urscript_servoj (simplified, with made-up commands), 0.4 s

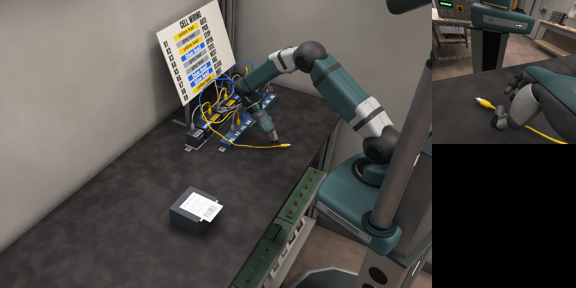R joints -1 53 83 88 -137, 476 -25 47, -23 -42 -88, -85 53 -3, 17, tips 17 24 107, 17 69 108, 6 43 75. Torso joints 659. Base. Camera -303 957 1027, 59 -51 -63, -66 -76 0
servoj([-0.0224, 0.9312, 1.4441, 1.5381, -2.3869])
rq_move(210)
set_thumb([0.017, 0.024, 0.107])
set_index([0.017, 0.069, 0.108])
set_middle([0.006, 0.043, 0.075])
set_torso([0.659])
set_base([0.000, 0.000, 0.0000])

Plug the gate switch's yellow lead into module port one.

servoj([-0.0196, 0.9508, 1.4369, 1.5437, -2.4225])
rq_move(209)
set_base([0.000, 0.000, -0.0002])
